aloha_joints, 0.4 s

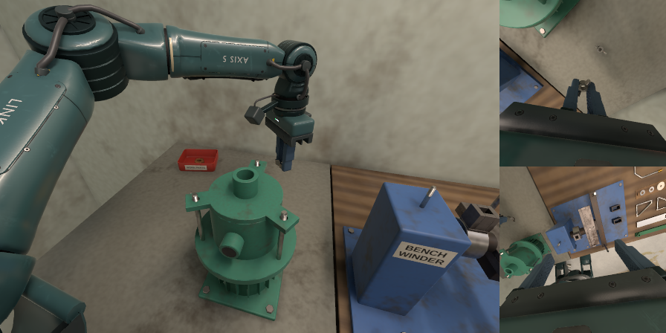R joints 152 29 -123 75 -41 107 -142, 423 -201 381, 0 0 -100, 0 -100 0, 110. L joints 118 22 -114 79 -62 83 4, 523 109 146, 1 -1 -100, 72 69 0, 16. Torso joints 291. Base. Head 21 34. Camera 112 32 417, 77 30 -57, 36 -93 0
[2.060, 0.380, -1.990, 1.373, -1.086, 1.448, 0.062, 0.14, 2.648, 0.506, -2.144, 1.315, -0.719, 1.868, -2.478, 1.00, 0.291, 0.000, 0.000, 0.000, 0.369, 0.601]

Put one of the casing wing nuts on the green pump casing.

[2.187, 0.443, -1.860, 1.556, -1.029, 1.575, -0.310, 0.00, 2.647, 0.508, -2.144, 1.319, -0.719, 1.865, -2.477, 1.00, 0.293, 0.000, 0.000, 0.000, 0.369, 0.601]
